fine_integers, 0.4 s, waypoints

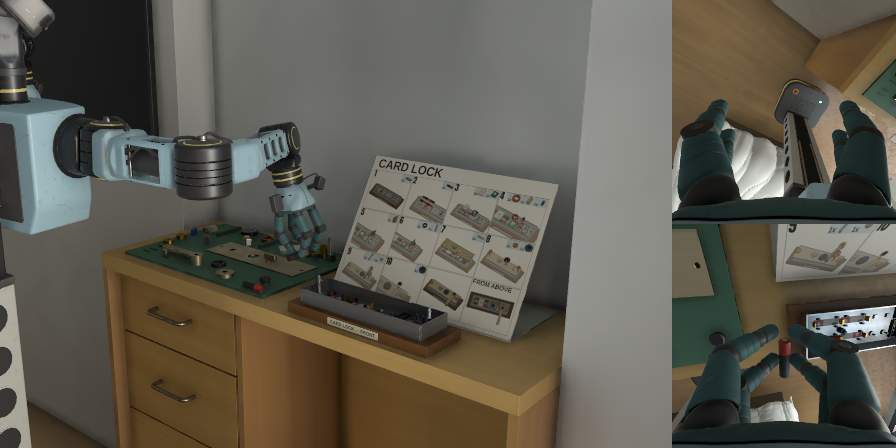R 342 -480 109, 9 -19 -98, -20 -97 17, 9, tips 19 -13 131, 19 12 130, -19 14 131, -19 -13 131. L 299 301 256, 0 0 -100, 39 -92 0, 112, tips 19 66 131, 19 -66 131, -19 -66 131, -19 66 131. Base. Camera -967 -1399 613, 81 52 -27, 54 -84 0
34233,-48002,10920,29437,-2862,1605,884,1859,-1308,13065,1857,1196,12985,-1857,1378,13076,-1857,-1290,13104,29870,30087,25637,-30791,-6215,-26,11170,1857,6609,13105,1857,-6607,13105,-1857,-6607,13105,-1857,6612,13102,0,0,0

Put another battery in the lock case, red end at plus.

31433,-56910,10573,24704,-13657,41,872,1859,-1327,12982,1857,1201,12980,-1857,1043,13027,-1857,-988,13044,29886,30086,25655,-30790,-6215,-30,11170,1857,6610,13104,1857,-6607,13105,-1857,-6607,13105,-1857,6613,13102,-1,9,-2
